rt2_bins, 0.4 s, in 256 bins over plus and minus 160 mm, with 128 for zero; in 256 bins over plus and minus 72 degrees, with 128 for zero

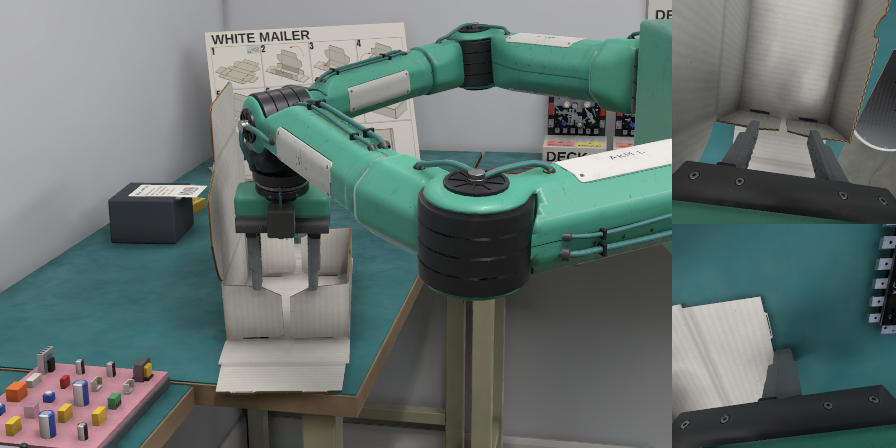R 615 -358 12, -1 -1 -100, -2 -100 1, 0. L 624 64 84, 1 -18 -98, -100 3 -2, 58. Base. Camera 548 1373 524, 1 -96 -27, -100 0 -2

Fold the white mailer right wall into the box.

0 129 129 137 130 128 128 255 128 128 128 128 128 128 117 128 128 128
